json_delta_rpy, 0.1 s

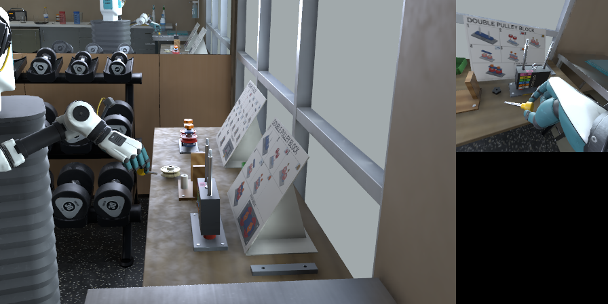R 378 -322 161, 41 20 -89, 63 -76 11, 8, tips 16 31 124, 16 62 125, 6 45 63, -10 42 56, -22 42 51. Base. Camera 79 -1732 661, 35 89 -30, 93 -36 2

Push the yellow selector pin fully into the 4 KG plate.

{"arm": {"position": {"x": -2.8, "y": -6.5, "z": -4.6}, "rotation": {"roll": 1.8, "pitch": -0.7, "yaw": -4.7}, "grip": 0.00}}
